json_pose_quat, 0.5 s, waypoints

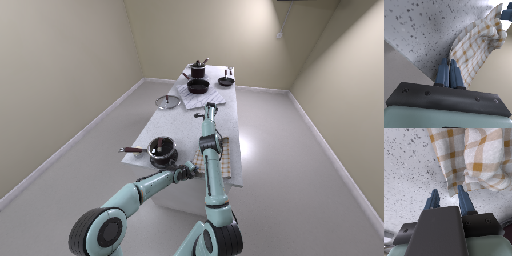R 375 -622 938, 5 3 -100, -50 86 0, 43. L 251 -359 921, 0 -70 -71, -14 -70 70, 7. Camera 10 -61 1623, 48 -54 -69, -75 -67 0
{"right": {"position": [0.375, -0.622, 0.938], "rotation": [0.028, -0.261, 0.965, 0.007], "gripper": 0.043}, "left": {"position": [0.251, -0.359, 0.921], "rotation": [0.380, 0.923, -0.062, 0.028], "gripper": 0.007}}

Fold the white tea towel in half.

{"right": {"position": [0.338, -0.645, 0.961], "rotation": [0.028, -0.262, 0.965, 0.007], "gripper": 0.048}, "left": {"position": [0.250, -0.359, 0.917], "rotation": [0.375, 0.924, -0.063, 0.027], "gripper": 0.006}}
